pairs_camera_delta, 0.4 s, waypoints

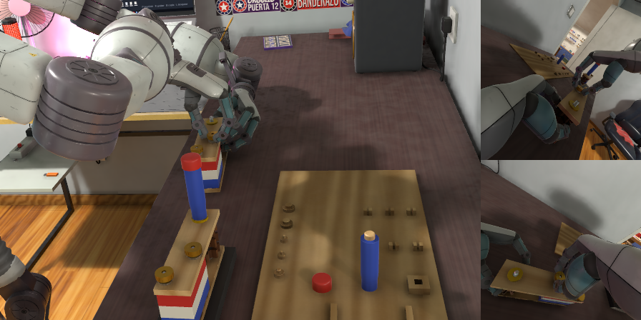R -62 -64 1276, 9 89 45, 94 7 -32, 16, tips 22 37 153, 34 75 155, 8 74 155. L -56 -54 1399, -64 68 -35, -68 -29 67, 38, tips 22 -28 153, 29 -85 154, 5 -88 154. Base. Camera 634, -10 -88 -46

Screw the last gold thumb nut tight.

R: position x=+0 y=-1 z=+0 rotation rx=+0.1 ry=-0.1 rz=+0.0 grip=+1 thumb thumb_x=+0 thumb_y=-1 thumb_z=+0 index index_x=+0 index_y=+1 index_z=+0 middle middle_x=+0 middle_y=+1 middle_z=+0 | L: position x=+0 y=+1 z=+0 rotation rx=+0.0 ry=+0.0 rz=+0.0 grip=-15 thumb thumb_x=+1 thumb_y=-11 thumb_z=-2 index index_x=+0 index_y=+6 index_z=-1 middle middle_x=+0 middle_y=+5 middle_z=-2 | base forward=+0 left=+0 turn_left=+0.0
